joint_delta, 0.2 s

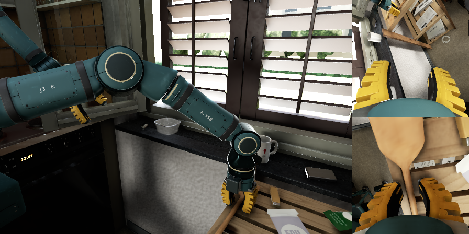R joints 29 61 -41 60 27 53 126, 495 -647 14, 0 0 -100, -13 -99 0, 29. L joints -33 35 -1 121 95 15 -26, 445 -173 230, 21 -71 -67, -50 51 -70, 58. Torso joints 104. Camera -41 -759 454, 82 47 -33, 49 -87 -2

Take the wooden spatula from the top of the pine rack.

R490495500518496488491484 L500500500500500500500498
